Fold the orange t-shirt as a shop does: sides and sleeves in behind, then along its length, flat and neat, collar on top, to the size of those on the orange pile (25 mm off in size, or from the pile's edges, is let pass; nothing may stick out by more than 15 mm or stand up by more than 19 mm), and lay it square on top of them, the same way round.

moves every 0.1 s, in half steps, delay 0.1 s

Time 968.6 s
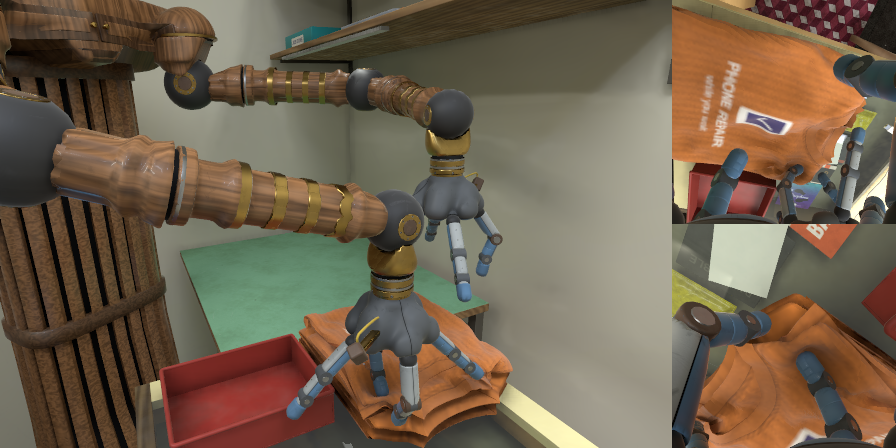C516 R517608386499600500473499596040t500470679i646500658m501530678r354500657e423507353 L548576436501600500600499497119t500569679i646500658m500431679r354500657e517492536

R512502495
R513502497m497501502
R512502498m495501501
R510502497
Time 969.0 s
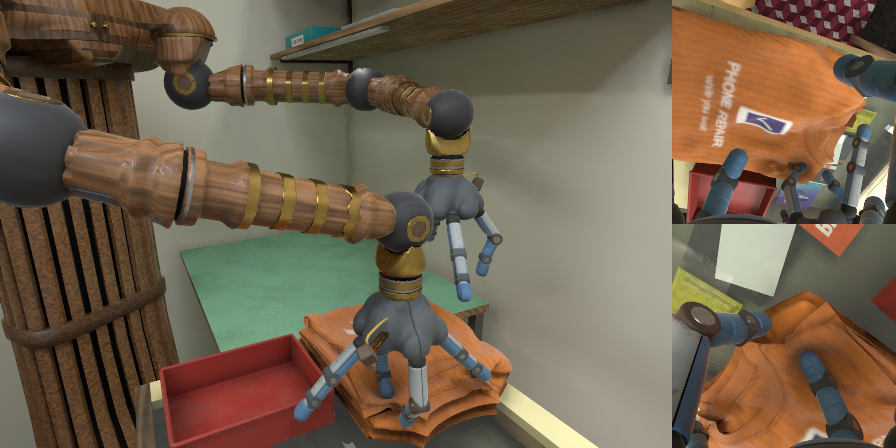C516 R520608385499600501473499596040t500470679i646500658m503531679r354500657e424507354 L548576436501600500600499497119t500569679i646500658m500431679r354500657e517492536

R510502497m494501501
R510502497m494500501
R507504499m494500501
R503504500
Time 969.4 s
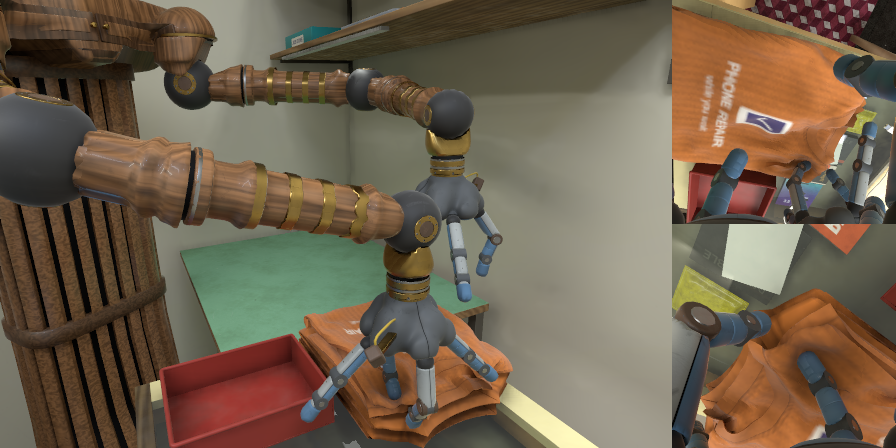C516 R522608385499600501473499596040t500470679i646500658m502530679r354500657e426508356 L548576436501600500600499497119t500569679i646500658m500431679r354500657e517492536

Rm493500501
R500502497499502498500
Rm493500500
R499504498
hold
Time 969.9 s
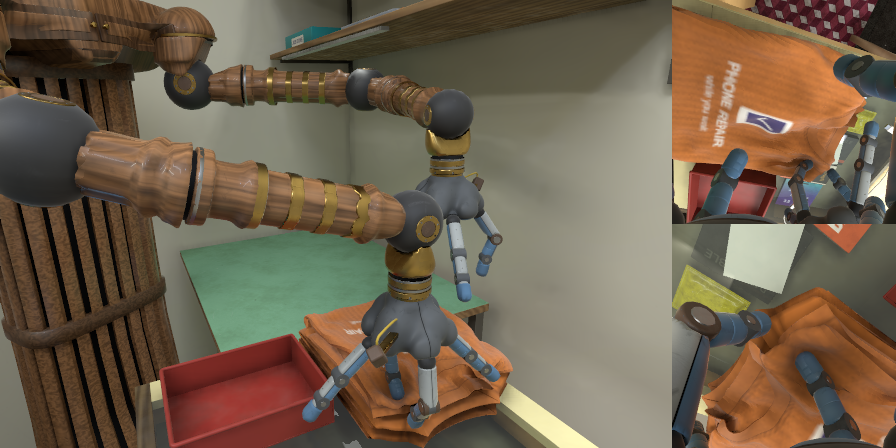C516 R522608385499600501473499596039t500470679i646500658m499529679r354500657e426508356 L548576436501600500600499497119t500569679i646500658m500431679r354500657e517492536

Rm495501500
hold
R499500498m496501501
R496496498
R495496497m497501501
R495498497
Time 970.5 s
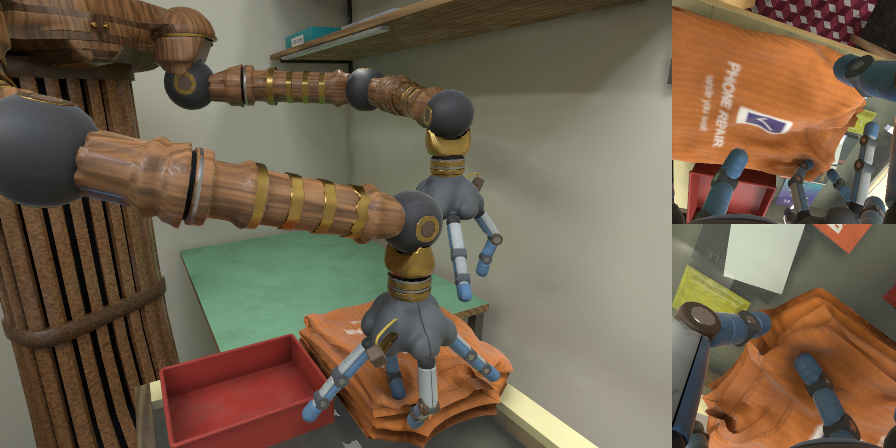C516 R522608384500600501474499596040t500470679i646500658m498530679r354500657e425508355 L548576436501600500600499497119t500569679i646500658m500431679r354500657e517492536

R492498496m499500500
R489500496
R489500493m501499500
R489500493m503499500
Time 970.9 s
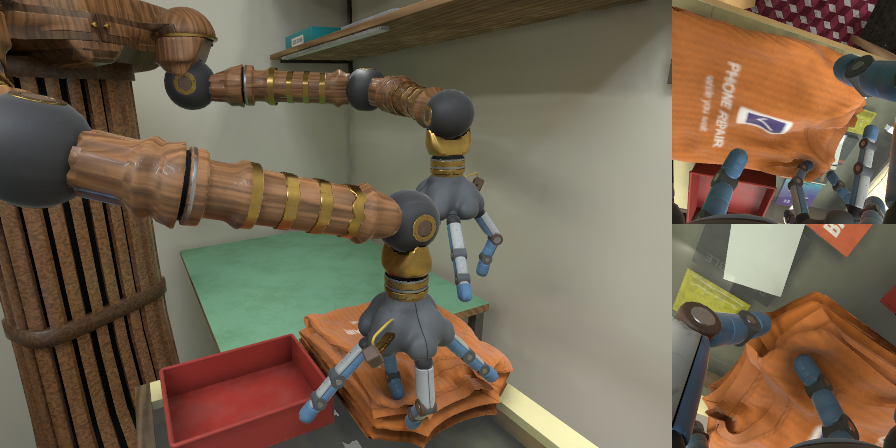C516 R521608384500600500474500596041t500470679i646500658m495531679r354500657e424508354 L548576436501600500600499497119t500569679i646500658m500431679r354500657e517491536

R488500492
R486500493m504499500
R486500493m504499499
R488502495m505499499e500496500
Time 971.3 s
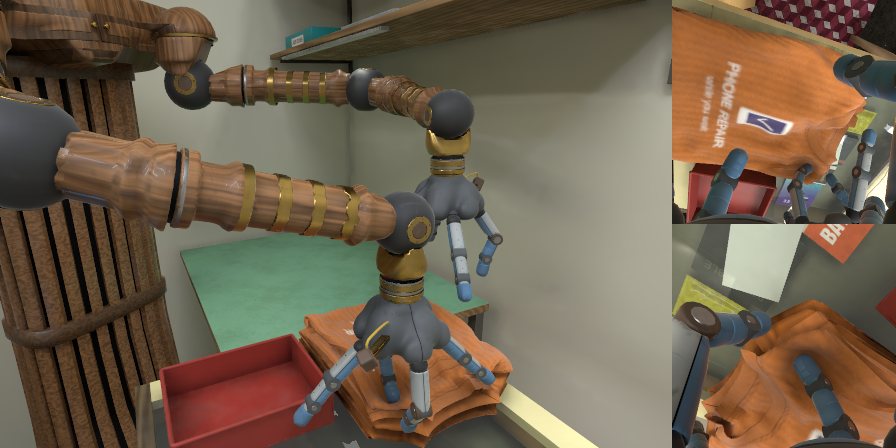C516 R519608382500600500474500596040t500470679i646500658m497530679r354500657e422508352 L548576436501600500600499497119t500569679i646500658m500431679r354500657e517491536

R489502493e501500502
R489498493e501504502
R489500496m503499500
R491500495
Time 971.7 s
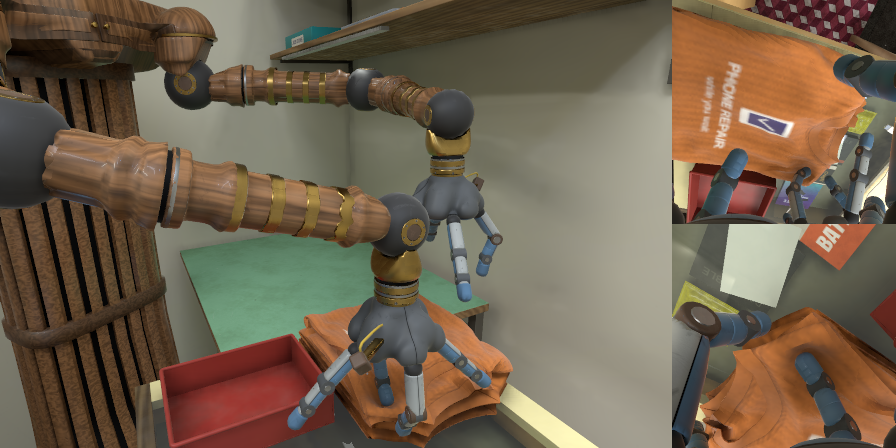C516 R517608381500600500474500597040t500470679i646500658m500530678r354500657e421507351 L548576436501600500600499497119t500569679i646500658m500431679r354500657e517491536

hold
hold
hold
hold
R497502500
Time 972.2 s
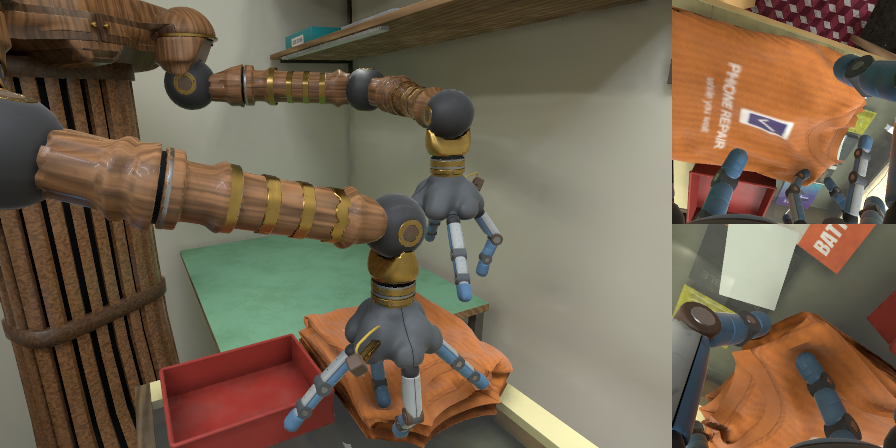C516 R517608380500600500474500597040t500470679i646500658m500530678r354500657e420507350 L548576436501600500600499497119t500569679i646500658m500431679r354500657e517492536

R498504501m502500501
R501502502
R503502503
R504502502
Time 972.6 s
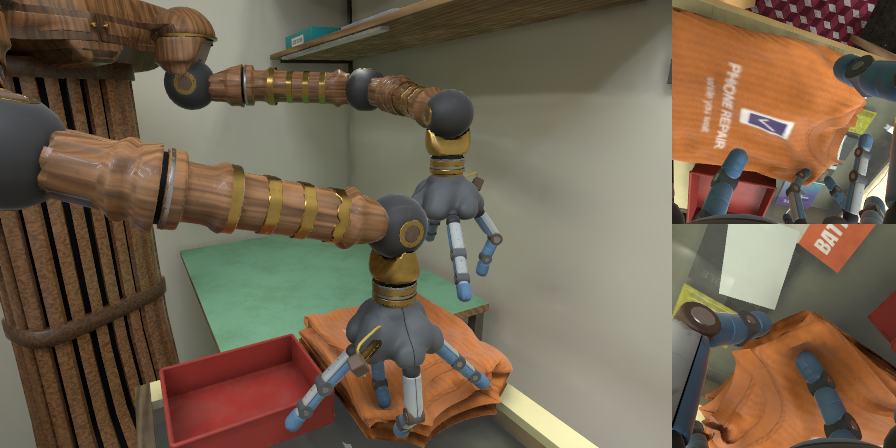C516 R517608381500600501474499597039t500470679i646500658m502529679r354500657e421507351 L548576436501600500600499497119t500569679i646500658m500431679r354500657e517492536

R505502503
R505502503m499502501
R505502503m497502501
Rm495502501
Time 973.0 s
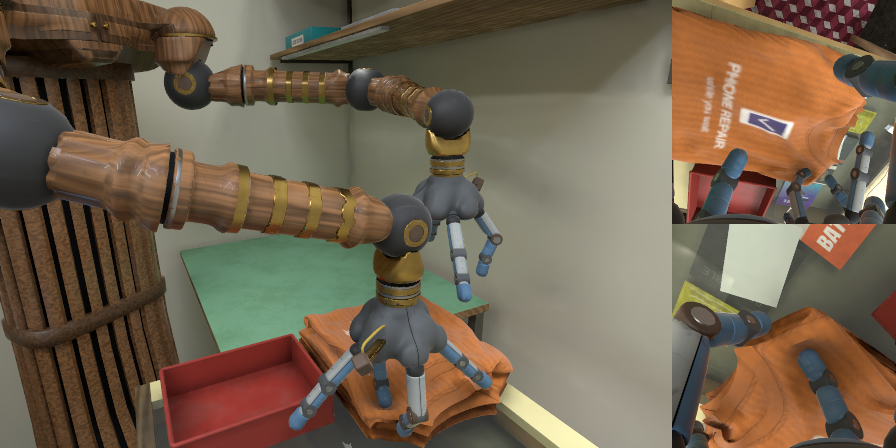C516 R518608381499600501474499596038t500470679i646500658m505528678r354500657e422507352 L548576436501600500600499497119t500569679i646500658m500431679r354500657e517492536

Rm494503501
hold
Rm493503502
hold
Rm493504502
R500494503t500494500m493510502
R501482504500498500500t500488500m494518501
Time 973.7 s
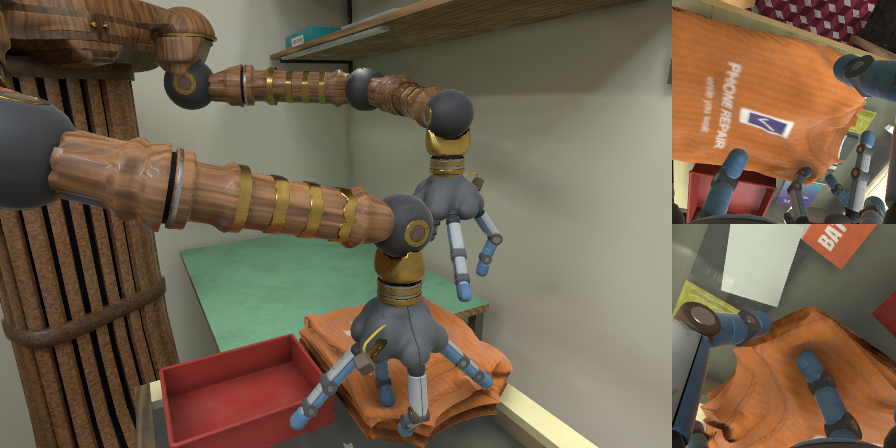C516 R518608381499600501474499596039t500470679i646500658m501529679r354500657e422507352 L548576436501600500600499497119t500569679i646500658m500431679r354500657e517492536

R501472504500496500500t500484500m496525500
R500466503499496498500t500486500m500523499
R494466502499492498500m503508500e504480499
R491468502500488500500m504499500
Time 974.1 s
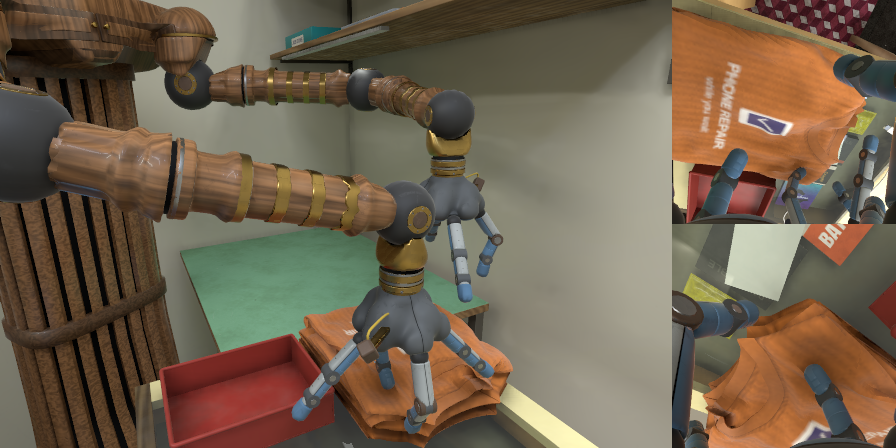C516 R519601382500600500469500595084t500451679i646500658m497555679r354500657e422503351 L548576436501600500600499497119t500569679i646500658m500431679r354500657e517491536

R486470501500486500500m503495500
R478474502500482500500m502496500
R474476503501480502500
R468478503501480502500
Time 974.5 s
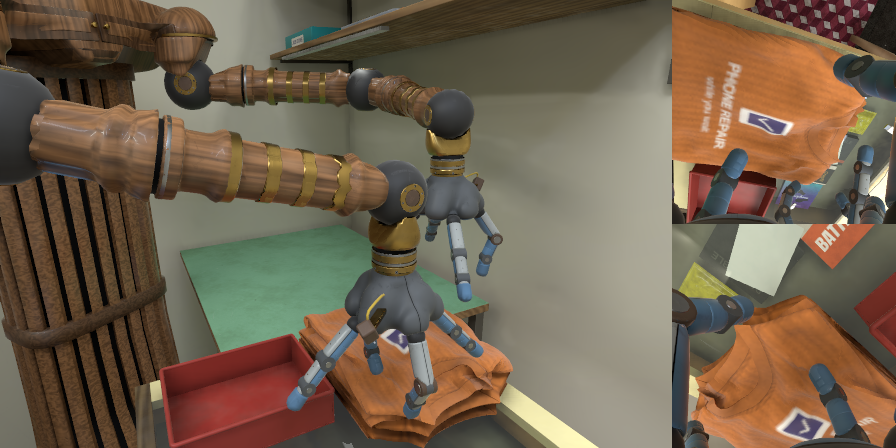C516 R516596382500600500459500591080t500450679i646500658m500550679r354500657e419500348 L548576436501600500600499497119t500569679i646500658m500431679r354500657e517491536

R467482501500480500500
R472484500500480500500
R473486499501482502500e490490490
R473488499501482502500
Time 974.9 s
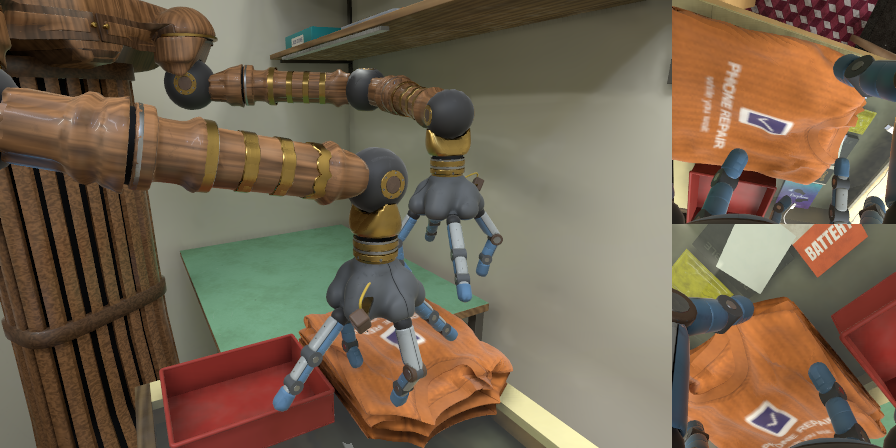C516 R510593382500600500446500584080t500450679i646500658m500550679r354500657e415497344 L548576436501600500600499497119t500569679i646500658m500431679r354500657e517492536

R473490496500482500500
R475492495500484500500
R476494496500486500500
R477494498501488502500
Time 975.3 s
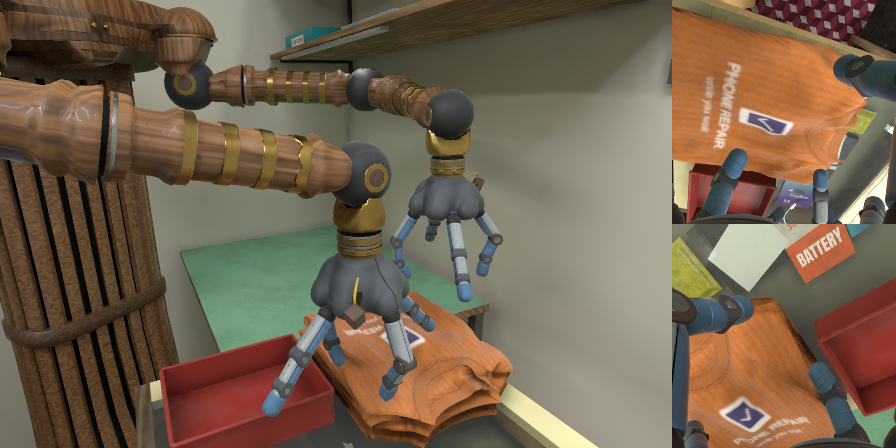C516 R505591382500600500435500576080t500450679i646500658m500550679r354500657e410496340 L548576436501600500600499497119t500569679i646500658m500431679r354500657e517492536

R485496497501492502500
R492498499500496500500
hold
R498498501
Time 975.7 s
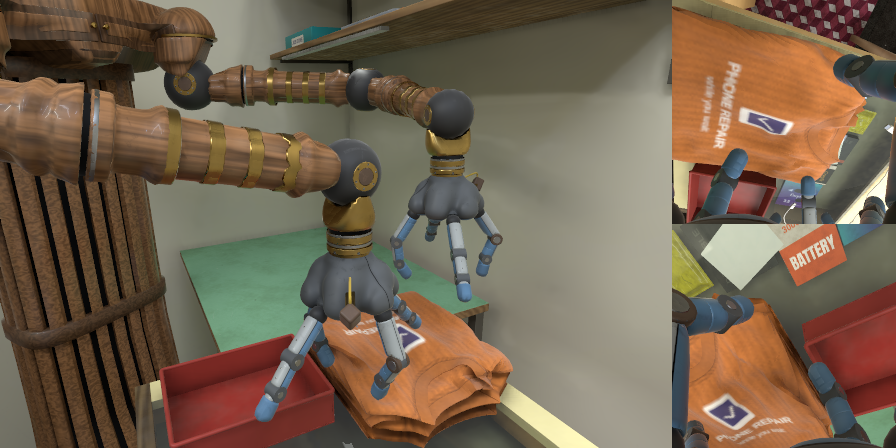C516 R502591381500600500431500573080t500450679i646500658m500550679r354500657e409495339 L548576436501600500600499497119t500569679i646500658m500431679r354500657e517492536

Lt500499500m500501500
L499500498500502500500t500494500m500506500e500498484
L501500492500506500500t500488500m500512500
L503502487499508498500t500488500m500512500
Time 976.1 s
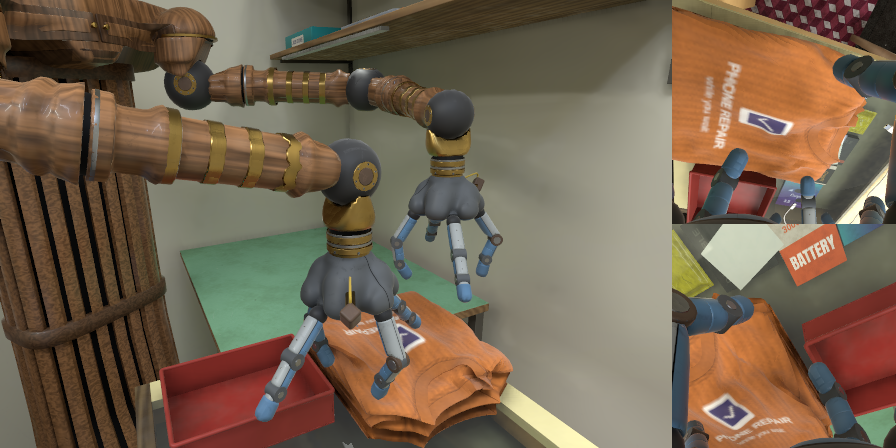C516 R502590381500600500431500573080t500450679i646500658m500550679r354500657e409495339 L548576436501600500600499496112t500566679i646500658m500434679r354500657e517491535

L503504487499510498500t500488500m500512500
L504504486499512498500t500488500m500512500
L504504483499512498500t500488500m500512500
L506506482499512498500t500488500m500512500
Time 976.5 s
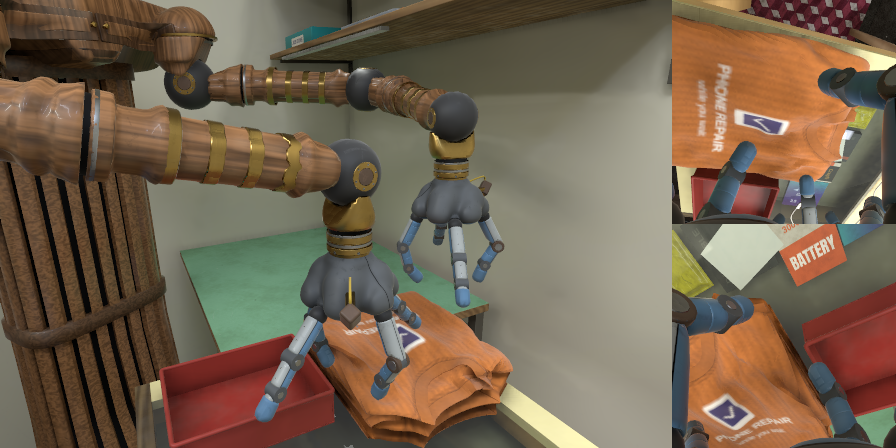C516 R502591381500600500431500573080t500450679i646500658m500550679r354500657e409495339 L549577432502600499599498488081t500549679i646500658m500449679r354500657e517492532

L506506482499512498500t500488500m500512500
L506506482496512498500t500488500m500512500
L506508479496514498500t500493500m500512500
L506510479499516498500t500495500m500505500
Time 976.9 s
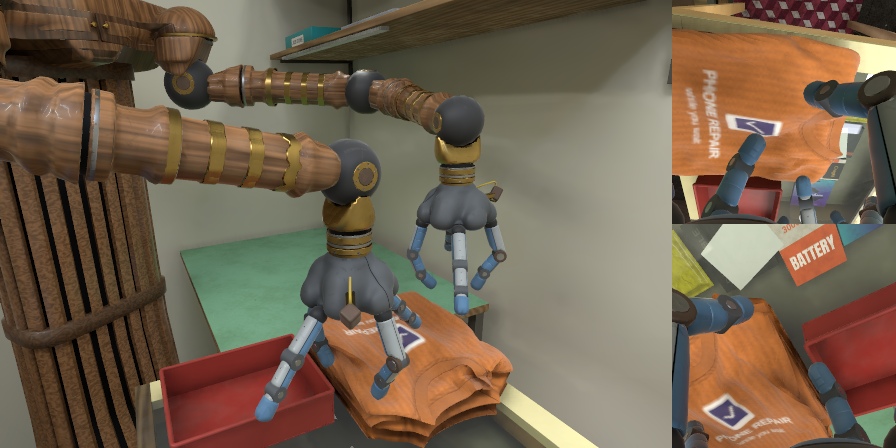C516 R502591381500600500431500573080t500450679i646500658m500550679r354500657e409495339 L551579428502600497598497478051t500534679i646500658m500463679r354500657e517494528

L508510478499514498500t500497500m500505500
L508510478497514497500t500495498i499500501m500506497r501500501
L507510476497516497500t500499500i500500499m500503500r501500500
L509510477497514497500t500496498i499500501m500506497r501500501
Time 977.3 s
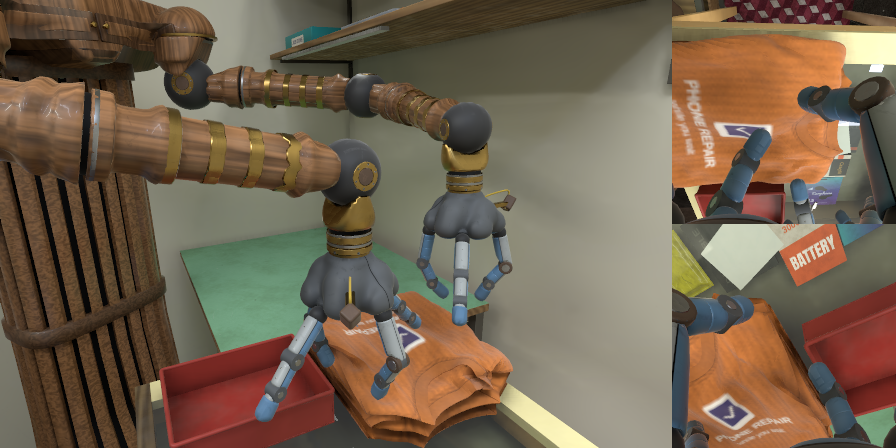C516 R502591381500600500431500573080t500450679i646500658m500550679r354500657e409495339 L553582423503600496594496467038t500529678i645500658m500471678r354500658e516496523

L509510477497514497500t500492497i493500506m500511495r504500504e495508463
L509512477497514497500t500501501i501500499m500498501r496500496e493506467
L509512477497512497500i502500498m500495503r497500497
L508514475497510497500
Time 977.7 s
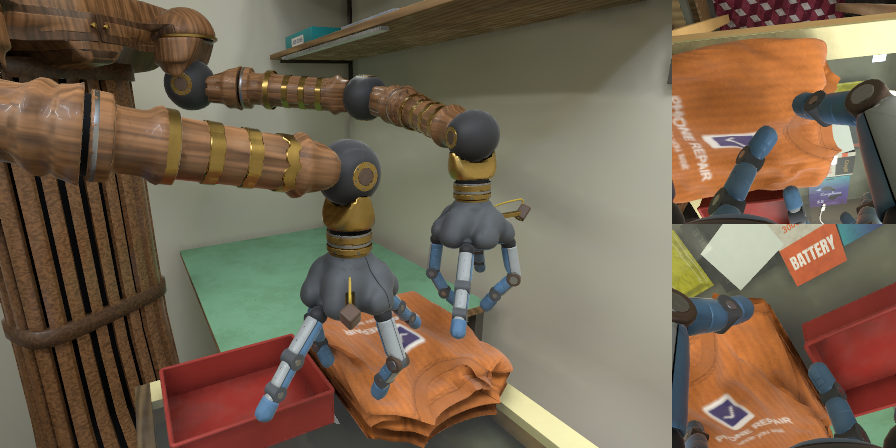C516 R502590381500600500431500573080t500450679i646500658m500550679r354500657e409495339 L556585416504600494590494456035t500528678i644500659m500473678r355500658e515497517

L508514478497510497500
L508514478497512497500
L508514478497512497500
L508516478497510497500
